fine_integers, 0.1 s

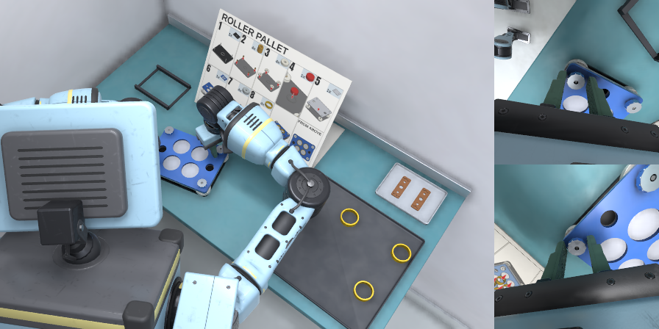R 562 -170 50, 0 0 -100, -64 77 0, 32. L 500 20 52, 1 0 -100, 100 -2 1, 32. Base. Camera -142 -366 1231, 49 9 -87, 14 -99 -2
56247,-16990,4994,10759,-29511,-50,3227,50040,2012,5201,22393,21943,56,3228,0,0,0

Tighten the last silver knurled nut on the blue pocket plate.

56232,-17039,5011,10699,-29535,-67,3227,49989,1968,5166,22439,21898,51,3228,0,3,0
